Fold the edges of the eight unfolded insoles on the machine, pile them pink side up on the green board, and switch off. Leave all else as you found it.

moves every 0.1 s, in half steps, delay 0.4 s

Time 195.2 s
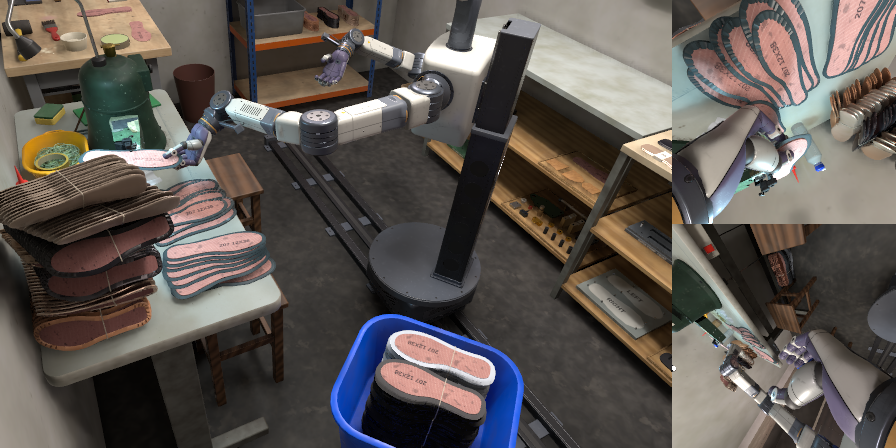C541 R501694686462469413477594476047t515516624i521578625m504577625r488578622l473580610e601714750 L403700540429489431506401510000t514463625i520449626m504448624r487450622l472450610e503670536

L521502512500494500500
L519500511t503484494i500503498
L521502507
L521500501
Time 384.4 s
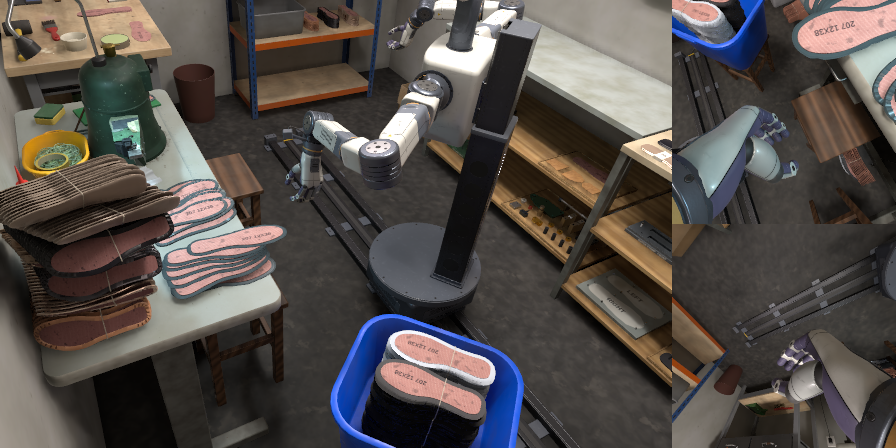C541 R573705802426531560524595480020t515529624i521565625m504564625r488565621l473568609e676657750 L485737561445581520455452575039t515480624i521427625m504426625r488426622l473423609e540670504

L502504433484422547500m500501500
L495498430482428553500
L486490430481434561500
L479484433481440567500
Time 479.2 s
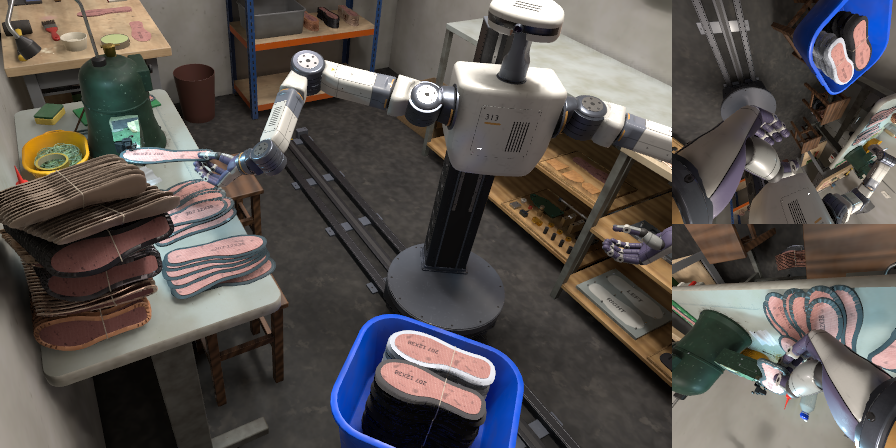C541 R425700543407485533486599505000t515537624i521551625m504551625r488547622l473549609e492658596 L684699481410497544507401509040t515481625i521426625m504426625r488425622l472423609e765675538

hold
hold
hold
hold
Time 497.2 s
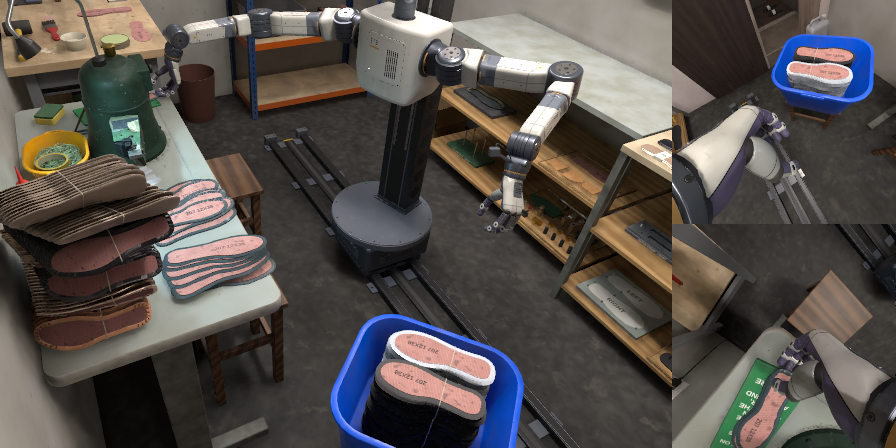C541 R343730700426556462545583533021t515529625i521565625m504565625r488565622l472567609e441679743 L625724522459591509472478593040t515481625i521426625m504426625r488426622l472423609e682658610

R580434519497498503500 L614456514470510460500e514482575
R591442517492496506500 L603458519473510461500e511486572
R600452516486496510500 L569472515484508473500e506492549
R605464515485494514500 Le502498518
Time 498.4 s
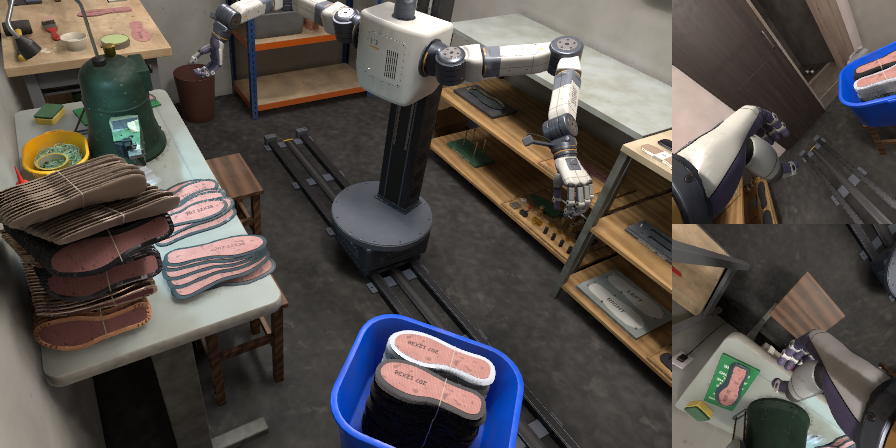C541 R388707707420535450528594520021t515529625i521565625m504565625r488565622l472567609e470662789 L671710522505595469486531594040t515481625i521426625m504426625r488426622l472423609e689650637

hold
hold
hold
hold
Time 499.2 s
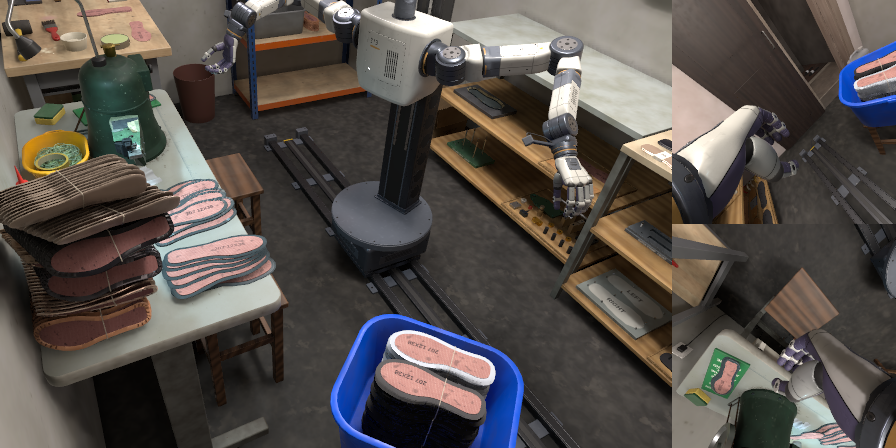C541 R394705707421531447526595517021t515529625i521565625m504565625r488565622l472567609e473660792 L671710522505595469486531594040t515481625i521426625m504426625r488426622l472423609e689650637

hold
hold
hold
hold
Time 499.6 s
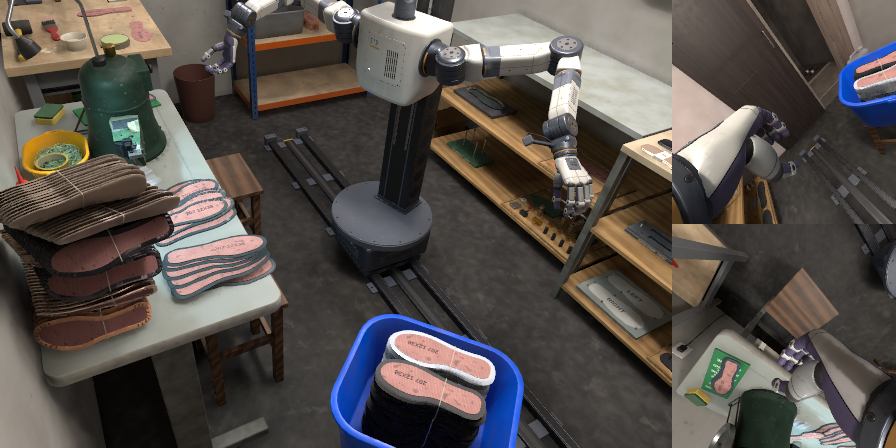C541 R394705708421531447526595517021t515529625i521565625m504565625r488565622l472567609e473660792 L671710522505595469486531594040t515481625i521426625m504426625r488426622l472423609e689650637

hold
hold
hold
hold
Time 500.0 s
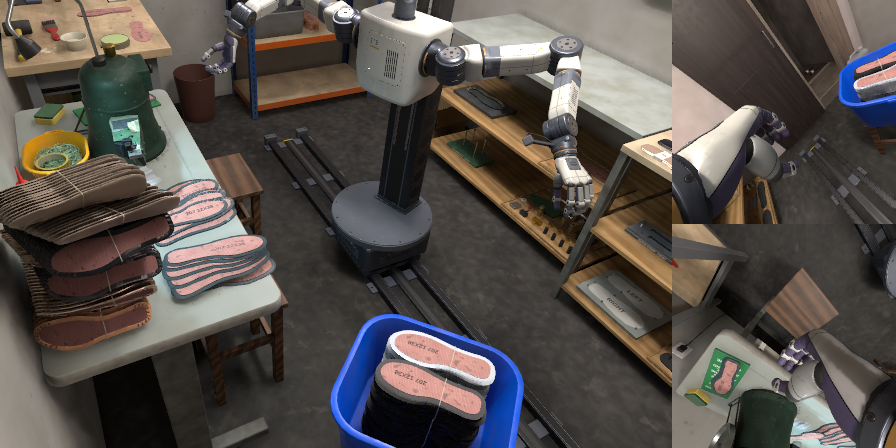C541 R394705708421531447526595517021t515529625i521565625m504565625r488565622l472567609e473660792 L671710522505595469486531594040t515481625i521426625m504426625r488426622l472423609e689650637

B500501499
B500502494
B502505487
B503508478
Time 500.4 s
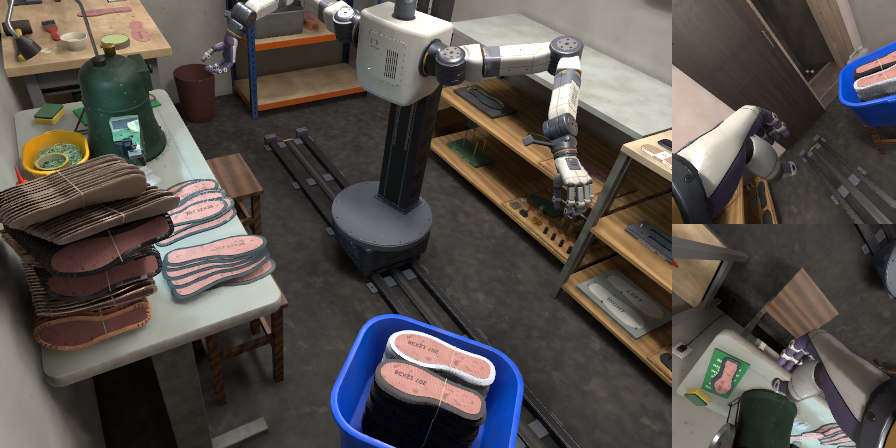C541 R394705707421531447526595517021t515529625i521565625m504565625r488565622l472567609e473660792 L671710522505595469486531594040t515481625i521426625m504426625r488426622l472423609e689650637

B504512470
B504514462
B505517455
B506521447
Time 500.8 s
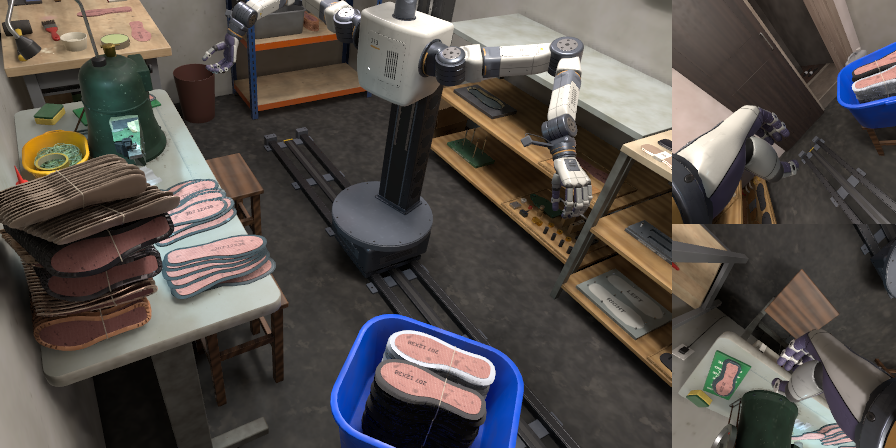C541 R395705710420531449526595516021t515529625i521565625m504565625r488565622l472567609e475660793 L668709520504595469487531594040t515481625i521426625m504426625r488426622l472423609e688650634

B505524441
R501500498 B504527435
B504530431
B503533426
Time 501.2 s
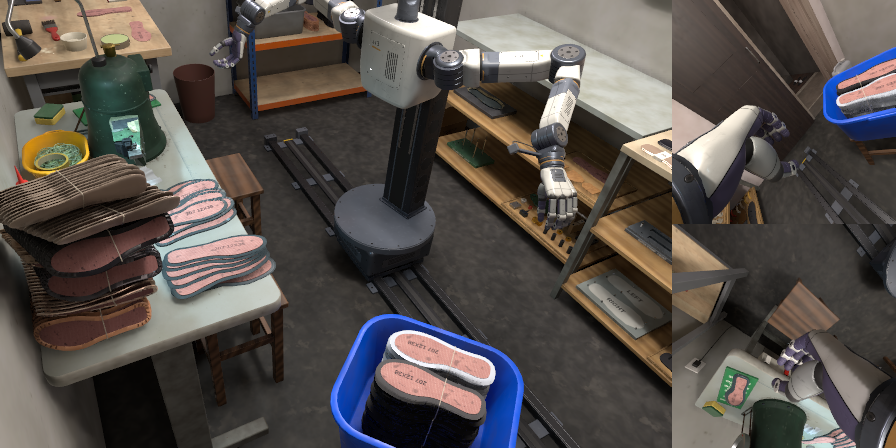C541 R400705724415531458527595513021t515529625i521565625m504565625r488565622l472567609e489660798 L652710506501595469497531595040t515481625i521426625m504426625r488426622l472423609e683650617

B501535422
B499537419
B497539417
B494540415
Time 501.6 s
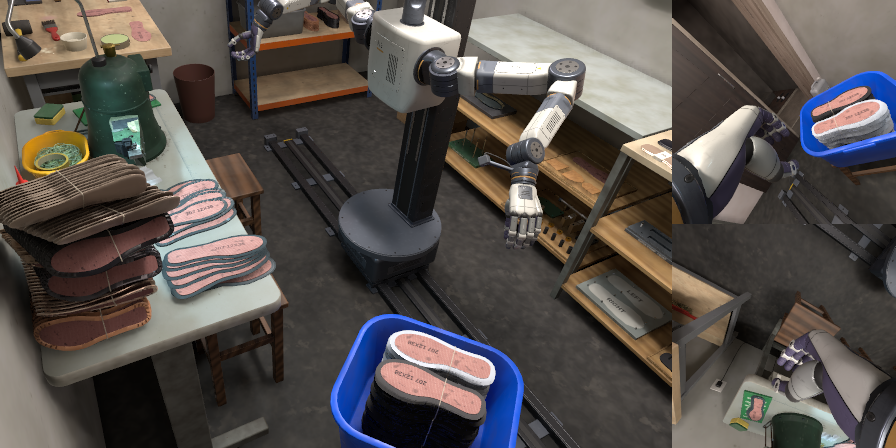C541 R415705747408531474529595508021t515529625i521565625m504565625r488565622l472567609e516660803 L621709485495595469515531594040t515481625i521426625m504426625r488426622l472423609e673650589

B491539415
B489538415
B488537417
B486535419
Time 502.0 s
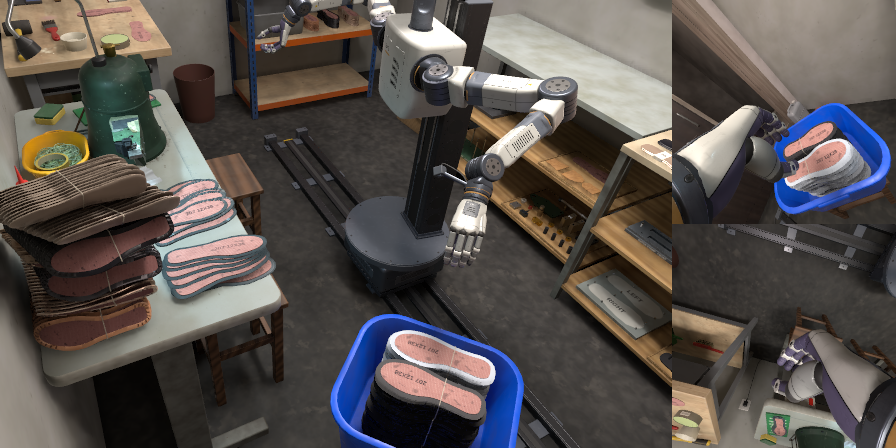C541 R442705771405531497531595501021t515529625i521565625m504565625r488565622l472567609e554660801 L581709469488595471537531588040t515481625i521426625m504426625r488426622l472423609e656650557

B483533420
B483529425
B483527428
B483523433
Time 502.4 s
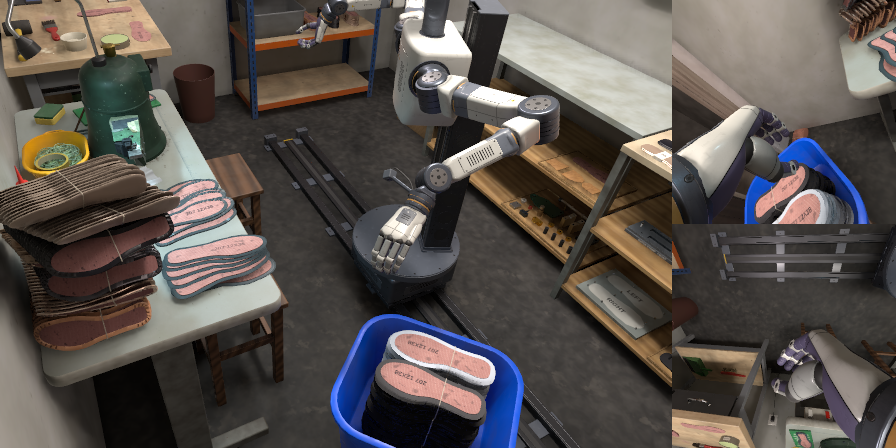C541 R481705790407530520530595493021t515529625i521565625m504565625r488565622l472567609e596660792 L540710463482595475557531576040t515481625i521426625m504426625r488426622l472423609e635650530

B483520439
B484517445
B486514452
B488511459
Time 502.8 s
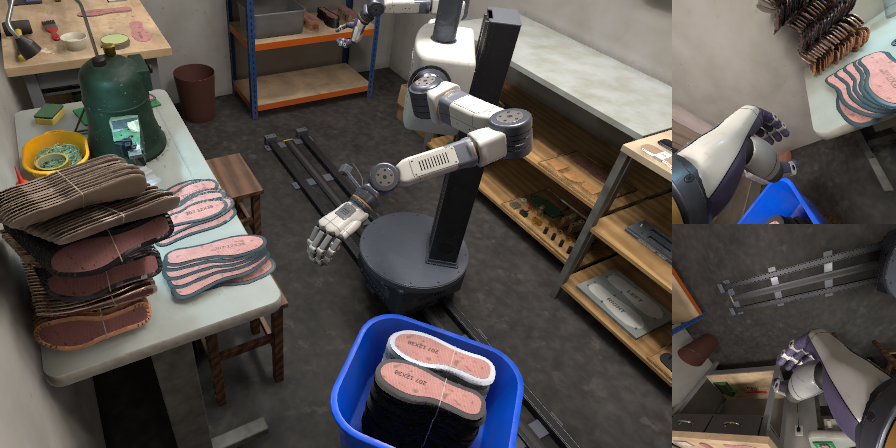C541 R522705800414530541527595487021t515529625i521565625m504565625r488565622l472567609e635660776 L506710468476595480573531561040t515481625i521426625m504426625r488426622l472423609e613650512

B490509466
B492507474
B495504483
B497502491
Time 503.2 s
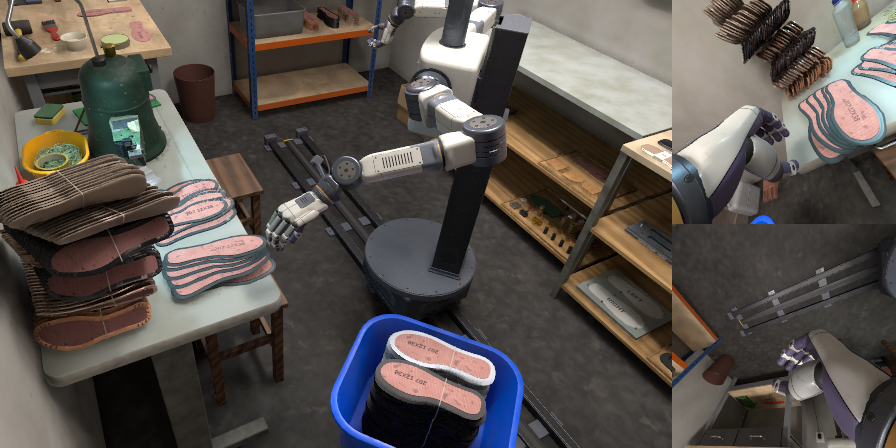C541 R558705803423530556525595482021t515529625i521565625m504565625r488565622l472567609e667660758 L481710479473595485583531547040t515481625i521426625m504426625r488426622l472423609e594650503

hold
hold
hold
hold
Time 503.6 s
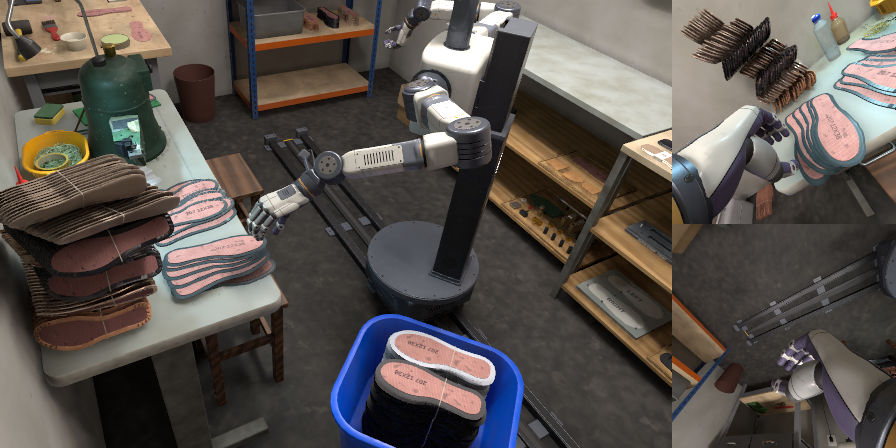C541 R571705803426530561523595480021t515529625i521565625m504565625r488565622l472567609e674660752 L473710485472595486586531541040t515481625i521426625m504426625r488426622l472423609e588650501

hold
hold
hold
hold
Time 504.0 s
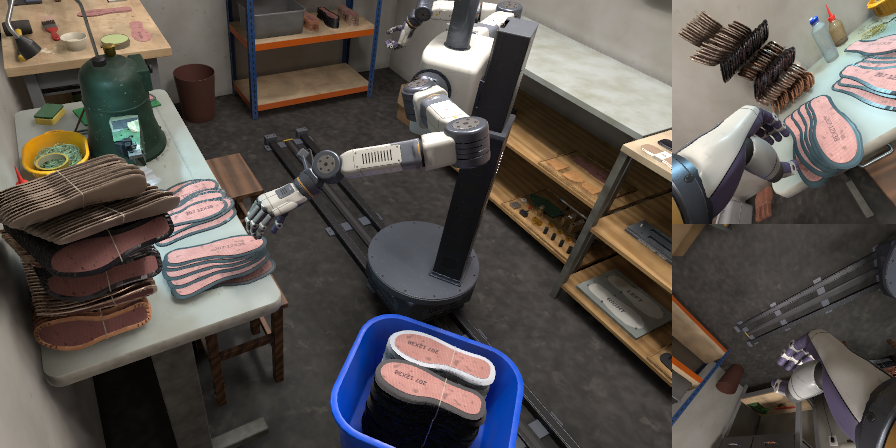C541 R572705804427531561523595480021t515529625i521565625m504565625r488565622l472567609e675660752 L473710486472595487586531541040t515481625i521426625m504426625r488426622l472423609e588650501

hold
Lt501499500i500498500
Lt520490499i500488501m500492502r500498500
Lt544469490i503459493m500468503r499485501l498494499
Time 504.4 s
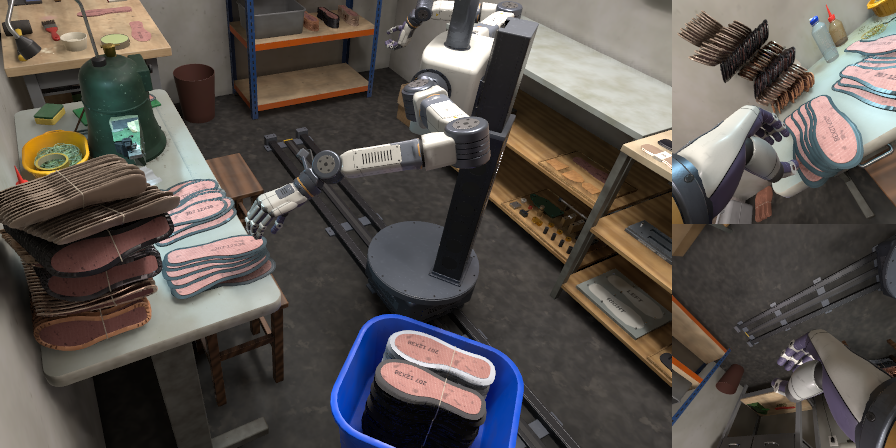C541 R572705803427531561523595480021t515529625i521565625m504565625r488565622l472567609e675660752 L473710486472595487586531541040t515481625i521426625m504426625r488426622l472423609e588650501

Lt550449473i504443480m500446494r497459496l494482496
Lt529438459i505450474m500437478r496445485l491469488
Lt501445458i502476483m501455475r497455481l491464479
Lt486465473i501491492r498472481l494474482
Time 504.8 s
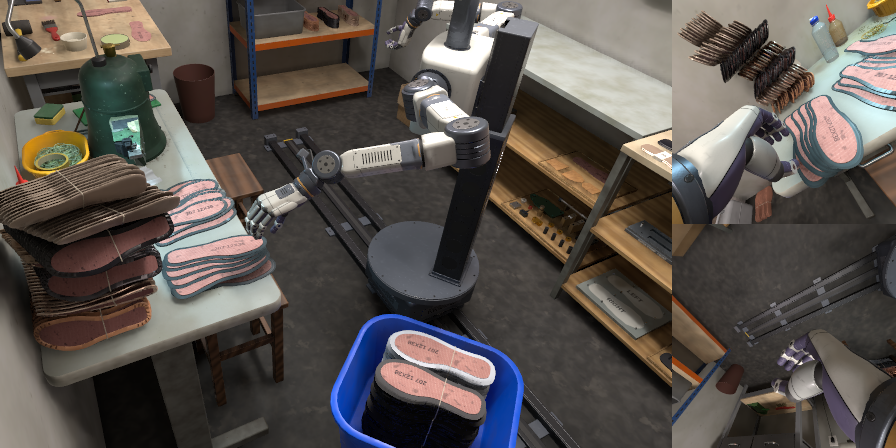C541 R572705803427531561523595480021t515529625i521565625m504565625r488565622l472567609e675660752 L473710486472595487586531541041t528475625i521418626m504420627r488424622l472423609e588650501

Lt494489491i501495495m500498498r499492493l498492493
Lt495500503i501501502m500518514r500503502l500500499
Lt493509513i502510509m500567521r502536519l502515511
Lt484515516i502524518m501601487r505585504l508552513
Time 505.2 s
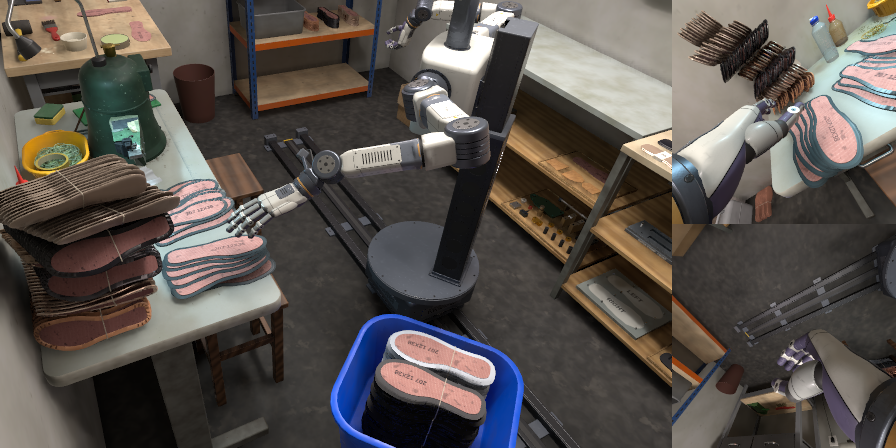C541 R572705803427531561523595480021t515529625i521565625m504565625r488565622l472567609e675660752 L473710486472595487586531541034t568406579i526362602m504351607r483365607l462386594e588650501

Lt477517513i502526517m501585445r507594460l515578485
Lt480512507i501519511r505558441l513562457
Lt487507502i500508504r502516458l510525454
Li500503501m500500493l503502476
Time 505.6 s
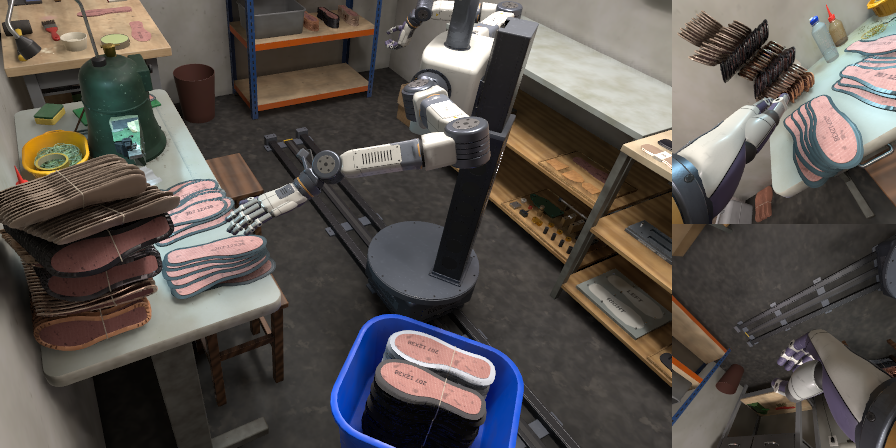C541 R572705803427531561523595480021t515529625i521565625m504565625r488565622l472567609e675660752 L473710486472595487586531541018t558402581i527363604m504376622r484371611l461385592e588650501

Lt499503501m500499495r500499494
Lr500499495l501499498
L497506503t501502500
L478530522500498500500t500501500
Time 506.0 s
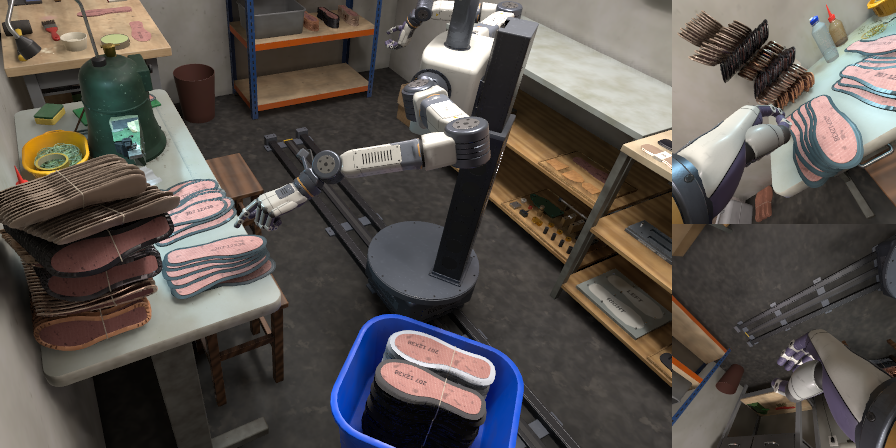C541 R572705803427531561523595480021t515529625i521565625m504565625r488565622l472567609e675660752 L473710486472595487586531541000t533419594i529389621m505461568r490463564l477463559e588650501

L456558546500494500500
L443576561500494500500
L441580560500494500500
L451574551500494500500
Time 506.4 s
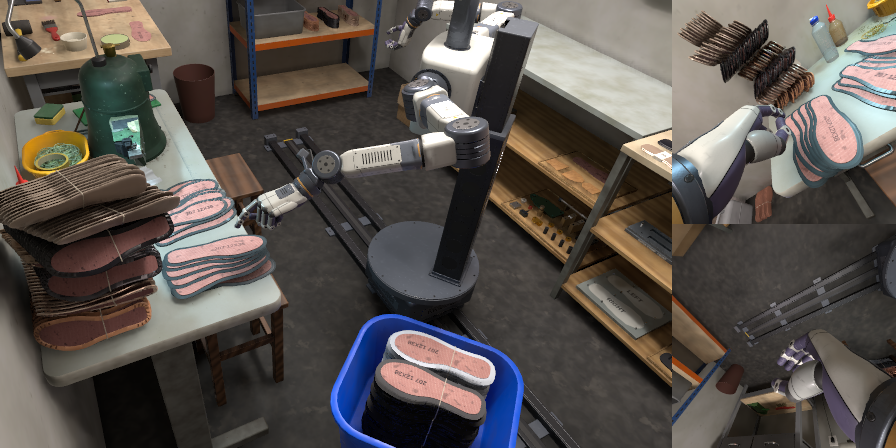C541 R572705803427531561523595480021t515529625i521565625m504565625r488565622l472567609e675660752 L473710486472595487586531541000t533422595i529390621m506460564r490462559l478462555e588650501

L462568537
L474560519500496500500e451526502
L485552501e468522501
L495532496
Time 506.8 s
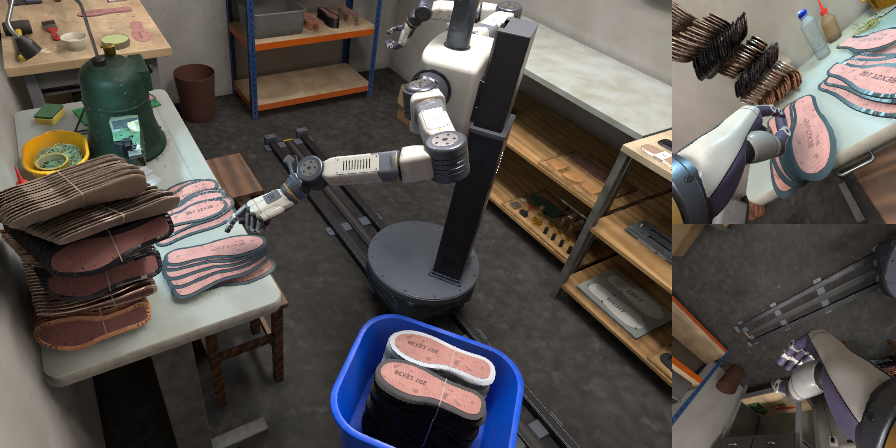C541 R572705803427531561524595480021t515529625i521565625m504565625r488565622l472567609e675660752 L463723496473595486584531544000t533422594i529390621m506460564r490462559l478462555e576660499

L499512497
hold
hold
hold
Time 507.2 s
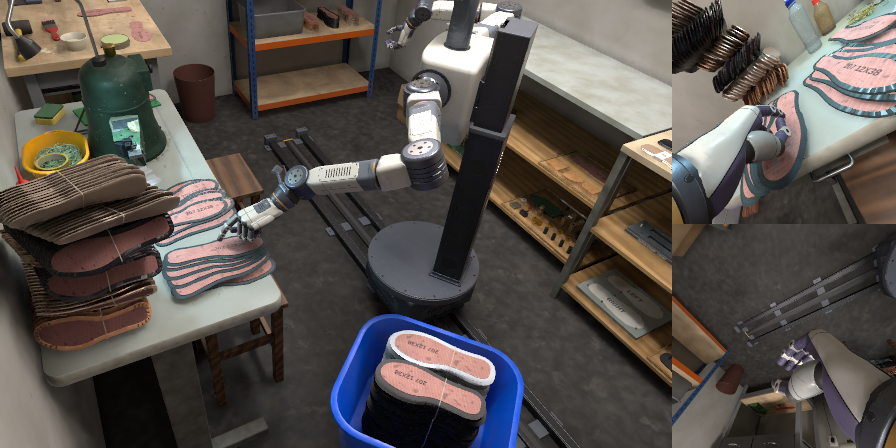C541 R572705803427531561524595480021t515529625i521565625m504565625r488565622l472567609e675660752 L457736500473595485583531546000t533422594i529390621m506460564r490462559l478462555e565666499

hold
hold
hold
L500502500
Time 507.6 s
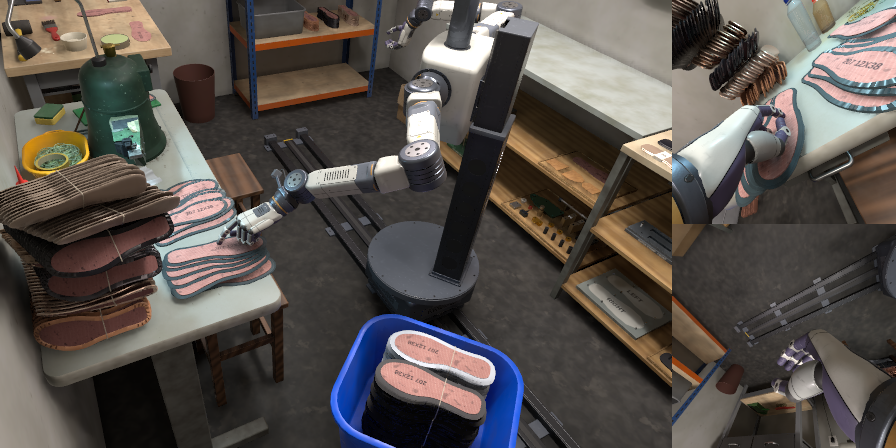C541 R572705804427531561523595480021t515529625i521565625m504565625r488565622l472567609e675660752 L457737500473595485583531546000t533422594i529390621m506460564r490462559l478462555e565666499

L500506500
L500508500
L500506500
L500506500
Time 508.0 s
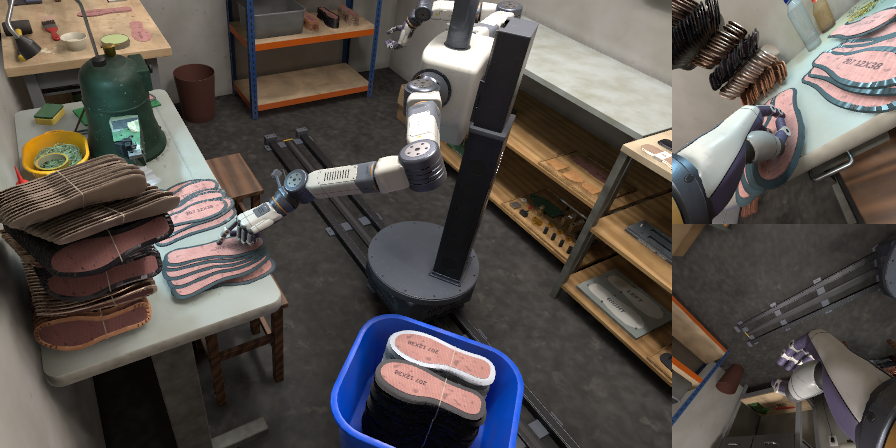C541 R572705803427531561523595480021t515529625i521565625m504565625r488565622l472567609e675660752 L457737500473595485583531546000t533422594i529390621m506460564r490462559l478462555e565666499

L500508500
L500510500i499501501
L500500500
hold
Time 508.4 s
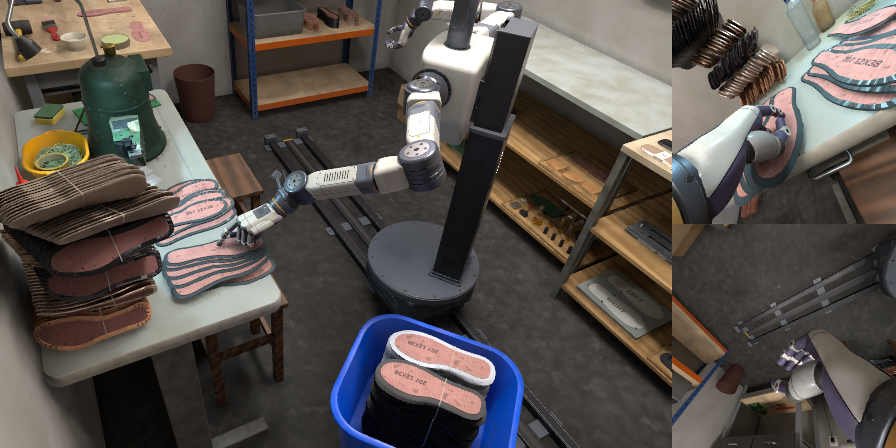C541 R572705803427531561523595480021t515529625i521565625m504565625r488565622l472567609e675660752 L457738500473595485583531546000t533422594i529390621m506460564r490462559l478462555e564666499

Li499503501
hold
hold
hold
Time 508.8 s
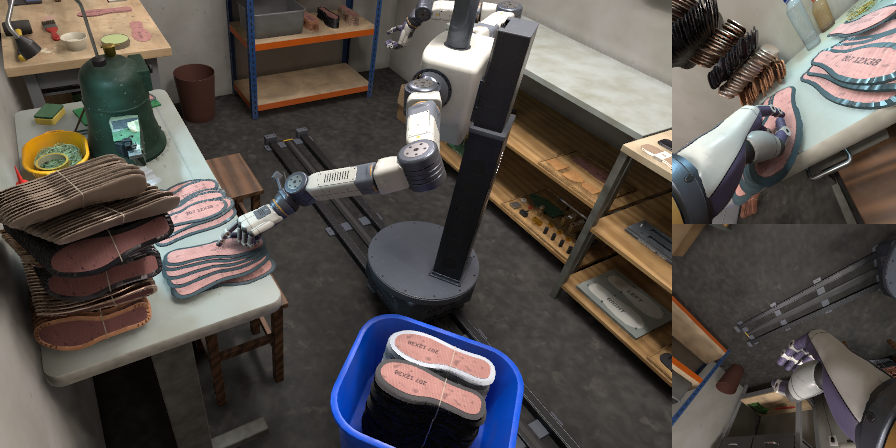C541 R572705804427531561523595480021t515529625i521565625m504565625r488565622l472567609e675660752 L457739500472595485583532546000t533422594i529388621m506460564r490462559l478462555e564666499

Li500503501
L506504502
L511504506
L519504511
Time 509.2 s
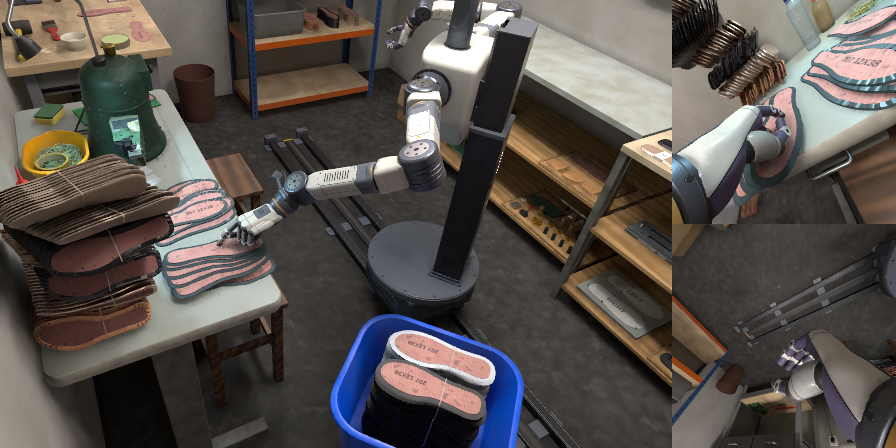C541 R572705804427531561523595480021t515529625i521565625m504565625r488565622l472567609e675660752 L457738500473595485583531546000t533422594i529389621m506460564r490462559l478462555e564666499

L525502513
L531504515i499504502
L532504518
L534504518
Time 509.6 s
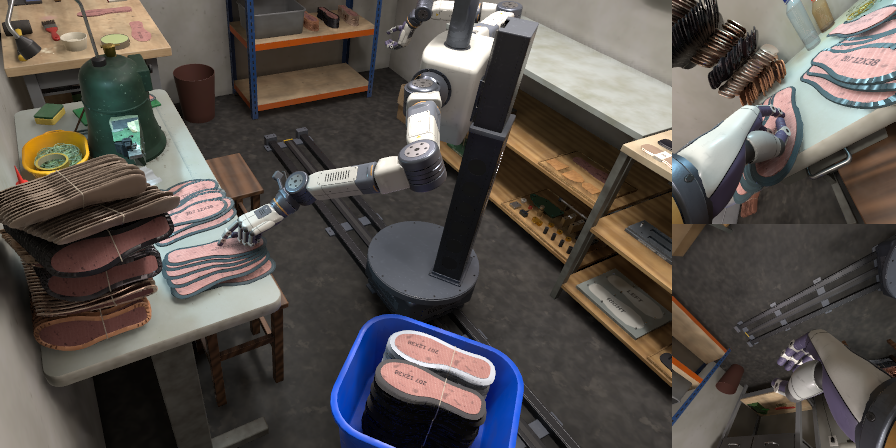C541 R572705804427531561523595480021t515529625i521565625m504565625r488565622l472567609e675660752 L458739501473595485583531546000t533422594i529389621m506460564r490462559l478462555e566666499

L534502518e530502498
L533502516e533516497
L527502514i499504501e534528501
L516498510e521520501
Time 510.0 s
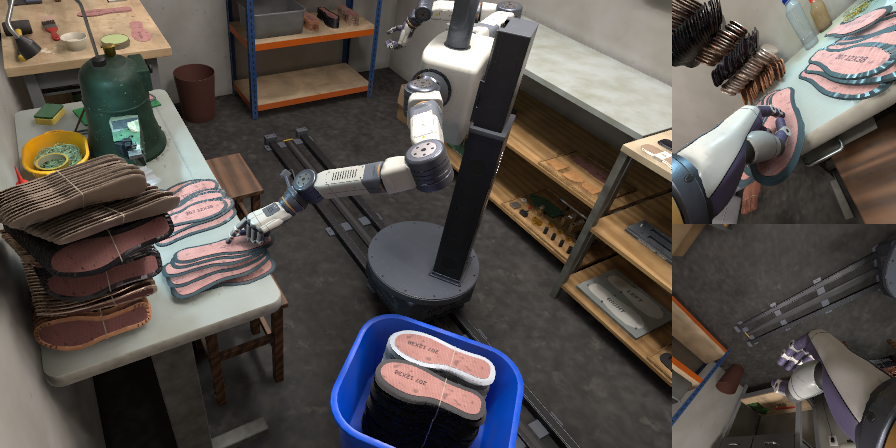C541 R572705804427531561523595480021t515529625i521565625m504565625r488565622l472567609e675660752 L463739504472595485583531546000t533422594i529389621m506460564r490462559l478462555e569666498

L507490505i499504501e513506500
L503468503i499504501e513494500
L509446505
L519428511i500499500
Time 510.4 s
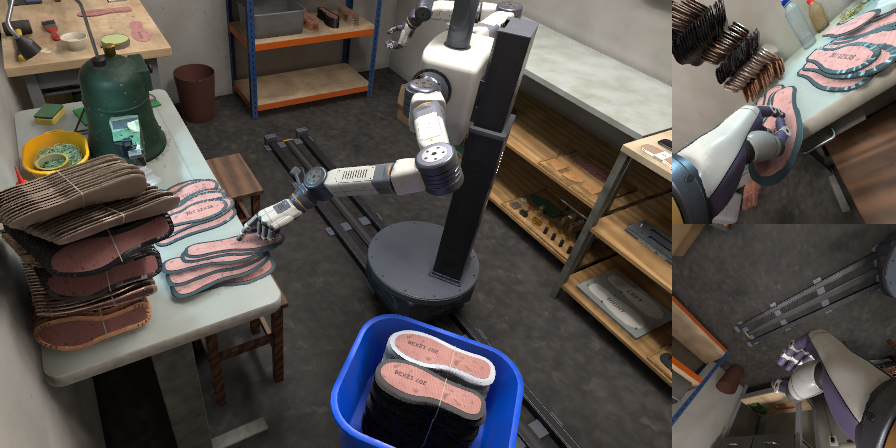C541 R572705803427531561523595480021t515529625i521565625m504565625r488565622l472567609e675660752 L470739507472595485583531546000t533422594i529389621m506460564r490462559l478462555e577669498

L527428514i501497499
L519450511i501497499
hold
hold
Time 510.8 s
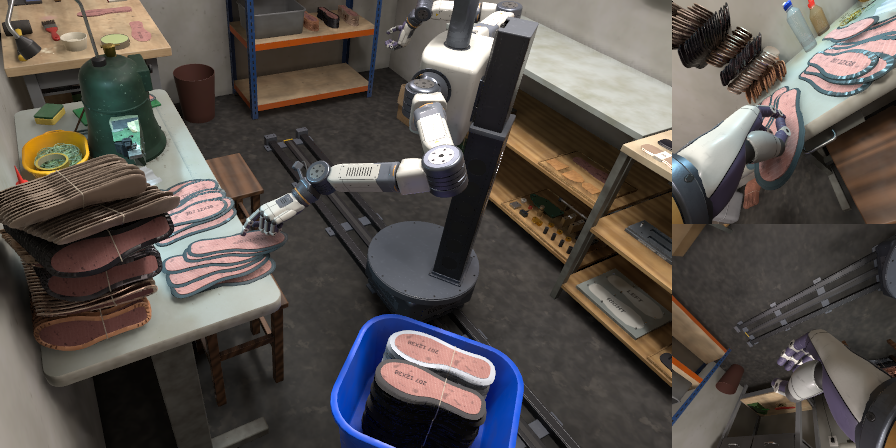C541 R572705803427531561523595480021t515529625i521565625m504565625r488565622l472567609e675660752 L472731508473595485583531546000t533422594i528394622m506460564r490462559l478462555e581667499

hold
hold
hold
hold
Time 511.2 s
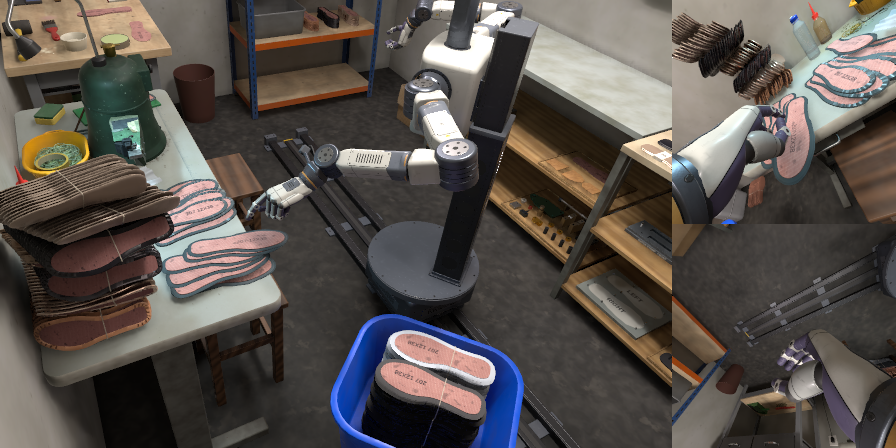C541 R572705804427531561523595480021t515529625i521565625m504565625r488565622l472567609e675660752 L475723510473595485583531546000t533422594i529390621m506460564r490462559l478462555e584664499

hold
hold
hold
Lt500503504i499500501m500500502
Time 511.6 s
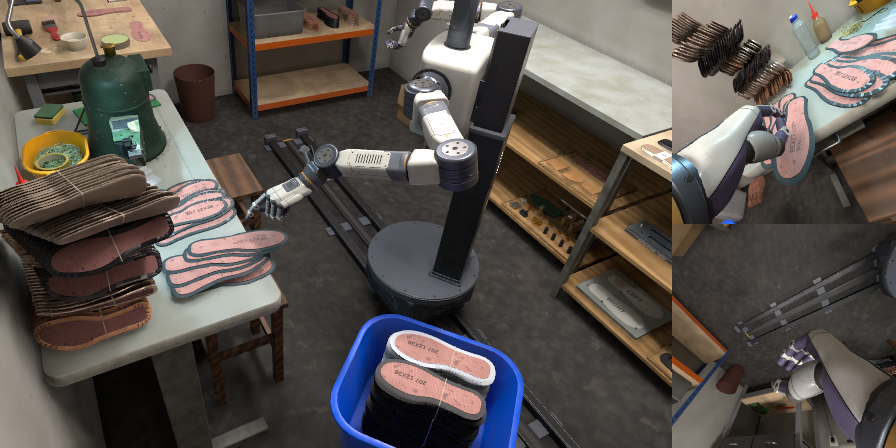C541 R572705804427531561523595480021t515529625i521565625m504565625r488565622l472567609e675660752 L475723510473595485583531546000t533422594i529390621m506460564r490462559l478462555e584664499

Lt498521520i497501501m500502515r500502506l500501501
Lt493548531i494503502m499484546r499498535l502505516
Lt487573525i494504502m499456556r497466560l499490544
Lt487561511i495503502m499436541r498439553l493453551
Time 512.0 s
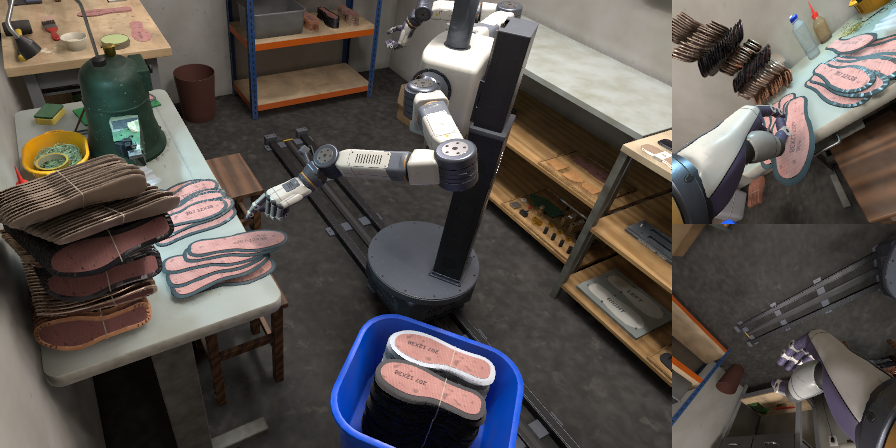C541 R572705803427531561523595480021t515529625i521565625m504565625r488565622l472567609e675660752 L475723510473595485583531546000t533422595i529390621m506460564r490462559l478462555e584664499

Lt489543498m499450515r498434525l492431528
Lt494522495m500474501l496450504
Lm500490499r500484498l500480495
Ll501493497
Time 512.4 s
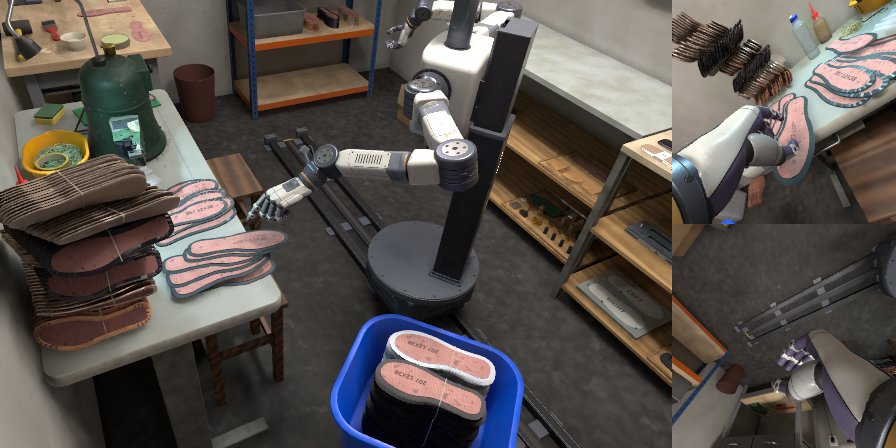C541 R572705803427531561523595480021t515529625i521565625m504565625r488565622l472567609e675660752 L475723510473595485583531546033t526467626i523392623m505446610r489460597l479467576e584664499

L501500503t499499500i500502501m500501500r500500499l500497499
L499504534520490498500t500483501i500515501m500513500r500511499l500510504e485514499
L496514583550474496500i500511501r500511500l500508504e466526494
L495522623572458495500t500486500i500511499m500512500r500512500l500508503e444532495
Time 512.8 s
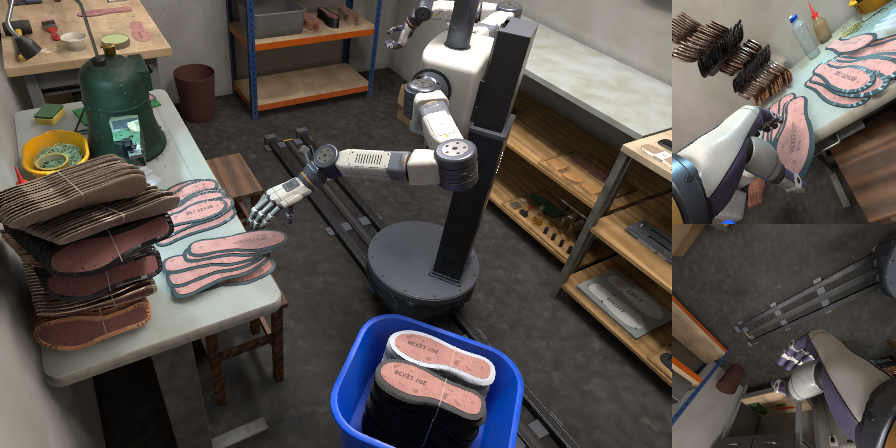C541 R572705803427531561523595480021t515529625i521565625m504565625r488565622l472567609e675660752 L475723510473595485583531546096t516511623i521394624m504395625r487394622l473402605e584664499

L502526634577448491500t500487500i500510499m500512500r500512500l500513501e435534498
L509526626574438488500t500485500i500512500m500512500r500512500l500515501
L518528619569430484500t500492500i500513500m500512500r500512500l500511500
L525530604559422482500t500496500i500505500m500510500r500511500
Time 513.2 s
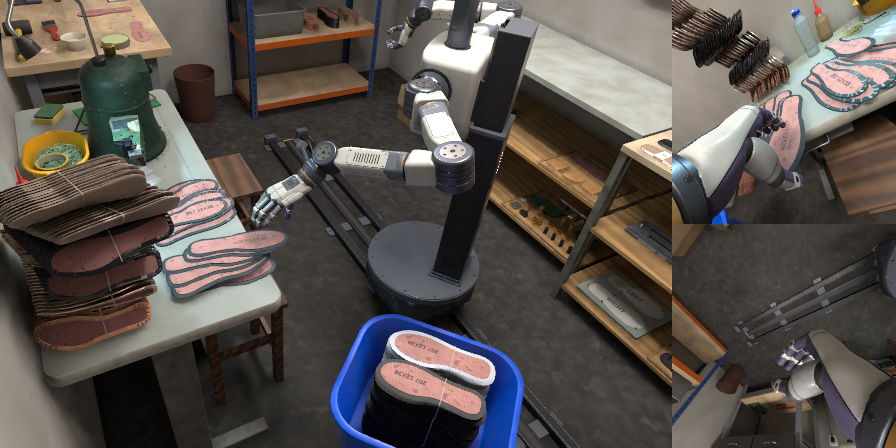C541 R572705803427531561523595480021t515529625i521565625m504565625r488565622l472567609e675660752 L475724518474597498579522557078t515498624i521407626m504405625r488403621l472407608e581667499

L529530586551418482500t500498500i500505500m500505500r500505500e426510510
L532530566541412485500i500504500m500504500r500504500
L533530545532406488500t499500500i500501500m500501500
L532528524522404493500t500495500i500503500m500502500
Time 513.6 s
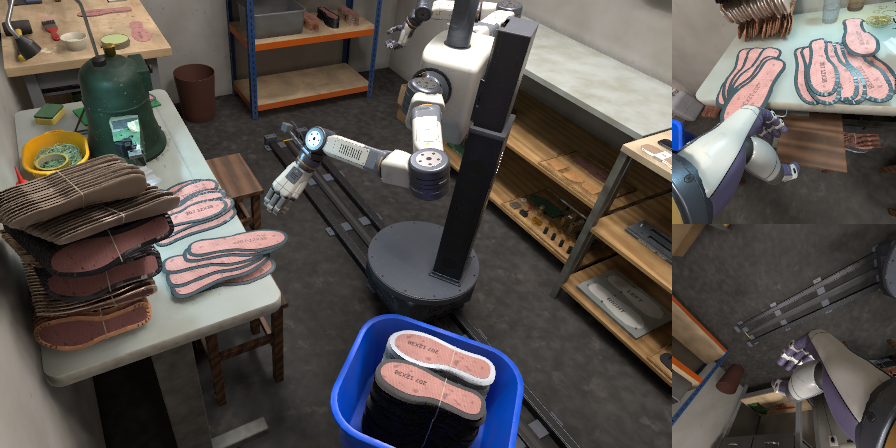C541 R572705803427531561523595480021t515529625i521565625m504565625r488565622l472567609e675659752 L477730547472588539543475587047t515483624i521422625m504421625r488419622l472423609e564672499

L528526504513400500500t500498500i500501500m500501500
L523524483503402510500t501494499i500504500m500502500
L518520466498402518500t500501500i501500500m500499500
L513516450493404527500m500499500e477502511
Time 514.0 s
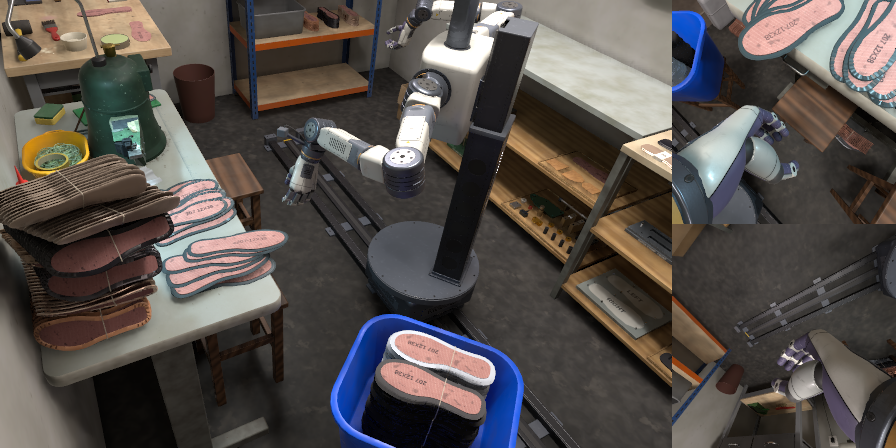C541 R572705803427531561523595480021t515529625i521565625m504565625r488565622l472567609e675660752 L483736560454580539484450585042t515482624i521424625m504425625r488425622l472423609e551672502

L508510439489408537500
L502502429488410547500
L499498423487416555500
L494494420487422561500
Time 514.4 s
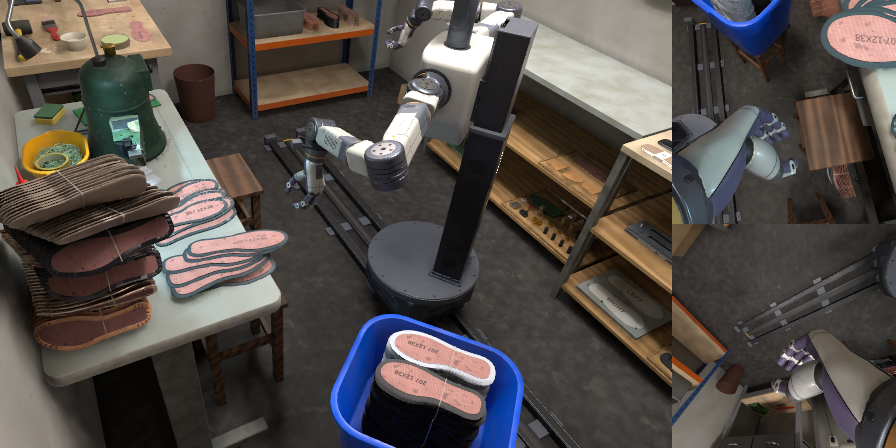C541 R572705804427531561523595480021t515529625i521565625m504565625r488565622l472567609e675660752 L486740554433575502439444557037t515478624i521427625m504426625r488425622l472423609e543671504

L492490419487428568500
L489486416487434574500
L489484416488440578500
L491488435491456562500
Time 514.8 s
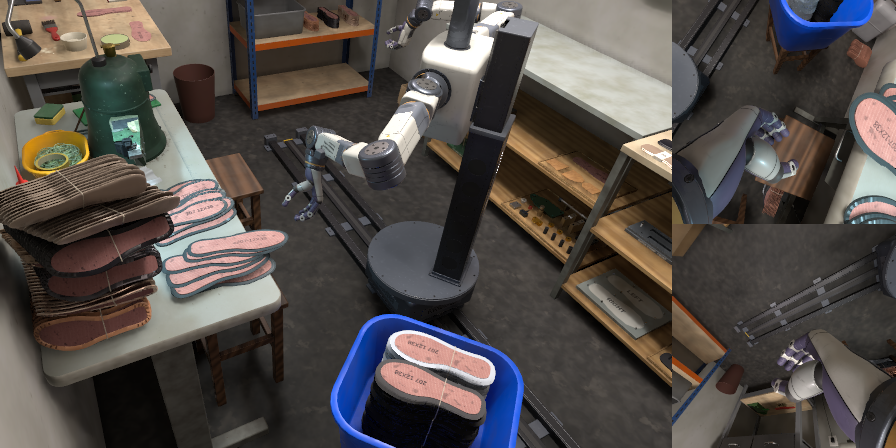C541 R572705803427531561523595480021t515529625i521565625m504565625r488565622l472567609e675660752 L486740540426553458435429526039t515480624i521426625m504426625r488425622l472423609e542671505

L495494466496478535500
hold
hold
hold
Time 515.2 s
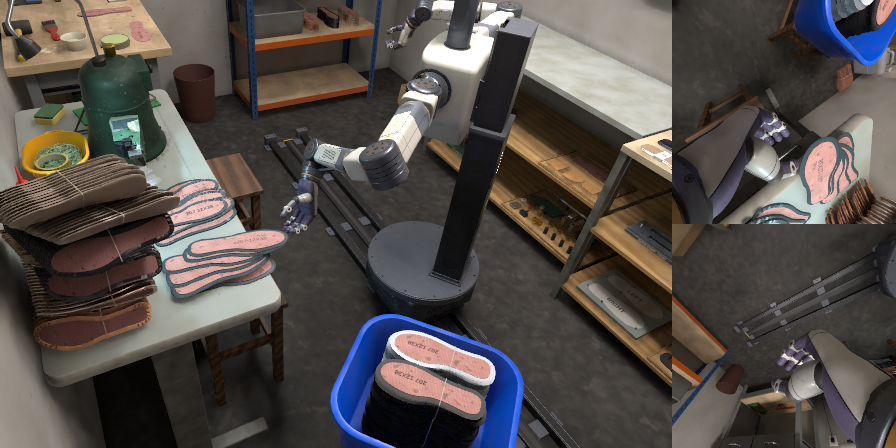C541 R572705803427531561523595480021t515529625i521565625m504565625r488565622l472567609e675660752 L484735520441508420474404510039t515480624i521426625m504426625r488425622l472423609e543671504

hold
hold
hold
hold
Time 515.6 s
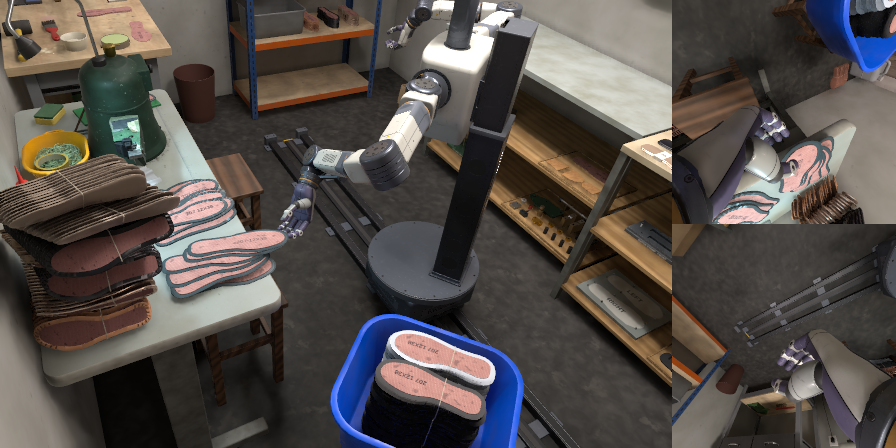C541 R572705804427531561523595480021t515529625i521565625m504565625r488565622l472567609e675660752 L484734517445502417482402509039t515480624i521426625m504426625r488425622l472423609e543671504

hold
L489502482t500495500i500504500m500505500r500505500l500505500
L480502466499500497500
L476502460i500504500m500505500r500505500l500505500
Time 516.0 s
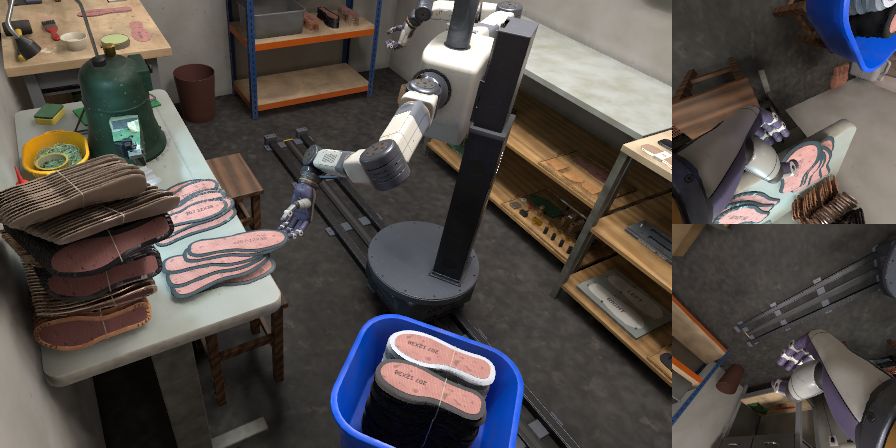C541 R572705803427531561523595480021t515529625i521565625m504565625r488565622l472567609e675660752 L484735517445502417482402509039t515480624i521426625m504426625r488425622l472423609e544671504

L478502467t500496500i500504500m500505500r500505500l500505500
L480502472i500504500m500505500r500505500l500505500
L483500475t500496500i500504500m500505500r500505500l500505500
L489500482t500496500i500504500m500505500r500505500l500505500
